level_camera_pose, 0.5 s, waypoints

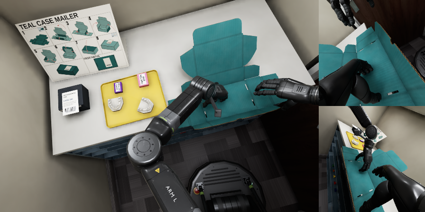R 354 704 251, -17 98 11, -83 -21 52, 96, tips 16 -12 123, 21 106 124, 4 106 125, -13 107 121, -28 104 102. L 163 821 291, -13 99 -5, -91 -14 -39, 70, tips 15 -4 124, 21 -89 125, 4 -89 125, -13 -90 122, -28 -92 108. Base. Camera 1704, -10 94 32, 99 10 0
R588676313483598511417479552096t500500500i500500500m500500500r500500500l500500500 L541705323487599495409486461070t500500500i500500500m500500500r500500500l500500500 B500500500

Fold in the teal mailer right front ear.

R591680310482598511417479552081t499513502i500491502m500493500r500492500l500496503 L540708322485599494409483461074i500494500m500499502r500499500l500501500
